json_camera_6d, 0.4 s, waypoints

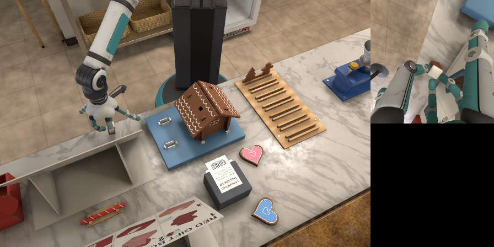R -288 2 1034, -3 56 83, -12 82 -56, 27, tips 0 -20 146, 107 -34 135, 13 18 147, -13 18 147, -109 -36 132. Base. Camera 927, -2 -55 -83
{"arm": {"position": [-0.288, 0.002, 1.034], "rotation": [0.993, 0.112, -0.041, -0.116, 0.820, -0.560], "gripper": 0.027, "thumb": [0.000, -0.020, 0.146], "index": [0.107, -0.034, 0.135], "middle": [0.013, 0.018, 0.147], "ring": [-0.013, 0.018, 0.147], "little": [-0.109, -0.036, 0.132]}, "base": [0.000, 0.000, 0.000]}

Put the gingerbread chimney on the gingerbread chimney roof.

{"arm": {"position": [-0.287, 0.000, 1.030], "rotation": [0.993, 0.112, -0.041, -0.116, 0.820, -0.560], "gripper": 0.008, "thumb": [0.000, -0.015, 0.144], "index": [0.107, -0.034, 0.135], "middle": [0.010, 0.014, 0.144], "ring": [-0.010, 0.014, 0.145], "little": [-0.105, -0.034, 0.135]}, "base": [0.000, 0.000, 0.000]}
